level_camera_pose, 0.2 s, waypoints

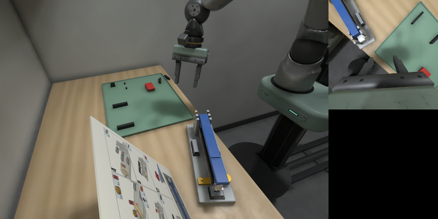R 70 319 560, -12 97 -23, -92 -2 39, 58. Camera 469, -2 62 78, 100 2 0
R518580390488597477408498539058

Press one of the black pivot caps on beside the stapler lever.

R515577402481593470413498549058
